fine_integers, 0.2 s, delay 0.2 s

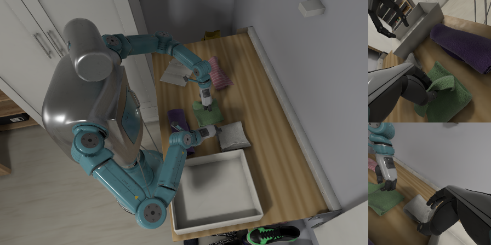R 470 -68 932, 7 31 -95, 93 32 17, 51, tips 15 14 124, 21 79 125, 4 80 125. L 470 164 845, 0 26 -97, -21 94 26, 7, tips 15 -38 123, 21 -59 124, 4 -61 124. Base. Camera 458 -627 1915, -8 54 -84, 99 -1 -11
47003,-6826,93225,-17025,-24455,-4519,5055,1498,1418,12438,2131,7944,12548,411,8002,12530,47024,16411,84456,-3234,30693,4080,693,1548,-3797,12294,2070,-5922,12448,373,-6058,12397,0,0,0

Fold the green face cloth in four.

46989,-6812,93232,-17021,-24455,-4523,5025,1499,1431,12438,2134,7923,12546,406,8047,12494,47103,16163,84291,-3312,30673,4221,0,1641,-4547,11988,2035,-5363,12250,385,-5826,12309,4,-5,-4
